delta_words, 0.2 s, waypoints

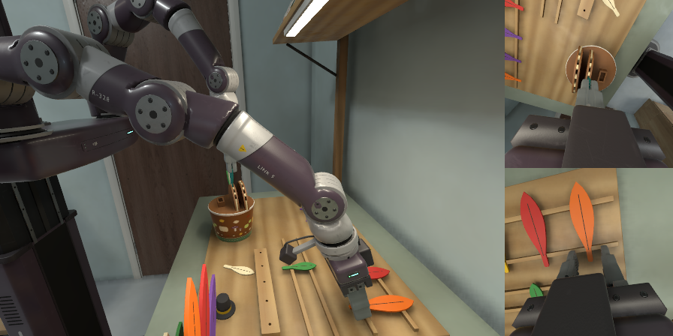R 166 375 349, 29 96 2, 5 1 -100, 40. L -70 187 626, 1 100 0, -97 1 -25, 2. Base. Camera 413, -2 30 96, 100 6 0

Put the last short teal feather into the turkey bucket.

R right 1 down 4 tipaway 0 L down 5 away 1 open 3 B500500500
